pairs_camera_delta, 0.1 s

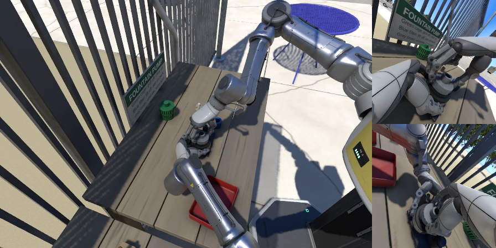R 63 50 846, 1 66 75, -93 28 -23, 50, tips 13 17 134, 26 84 135, 6 84 135, -11 46 60. L 59 78 871, 72 -15 68, 62 58 -53, 70, tips 12 -8 134, 25 -96 139, 7 -93 135, -11 -47 61. Camera 729, -1 -67 -74

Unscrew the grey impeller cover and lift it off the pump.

R: position x=-1 y=-2 z=-1 rotation rx=-1.3 ry=-13.1 rz=-15.1 grip=-15 thumb thumb_x=+2 thumb_y=+35 thumb_z=-9 index index_x=-2 index_y=-20 index_z=-4 middle middle_x=+1 middle_y=-19 middle_z=-5 ring ring_x=+0 ring_y=+0 ring_z=+0 | L: position x=-1 y=+3 z=+5 rotation rx=-0.1 ry=+0.4 rz=-0.2 grip=-15 thumb thumb_x=+3 thumb_y=-39 thumb_z=-7 index index_x=+0 index_y=+7 index_z=+1 middle middle_x=-1 middle_y=+20 middle_z=-3 ring ring_x=+0 ring_y=+0 ring_z=+0
